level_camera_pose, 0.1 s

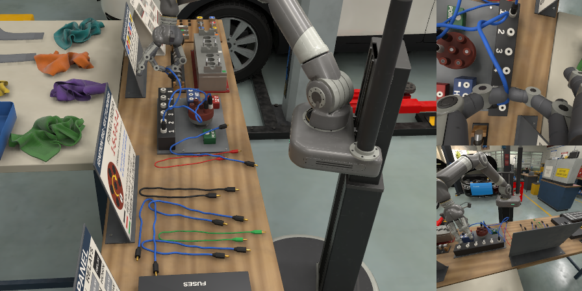R -169 967 1759, -8 94 -32, -98 -13 -15, 0, tips 0 -14 157, 30 95 176, 0 7 159, -30 95 177. Base. Camera 1171, 2 60 80, 100 -3 0
R458742690492594468402487485000t500500500i500500500m500500500r500500500 B500500500

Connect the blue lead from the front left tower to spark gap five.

R456744692489595471402486490000t500515491m500477485r500500499
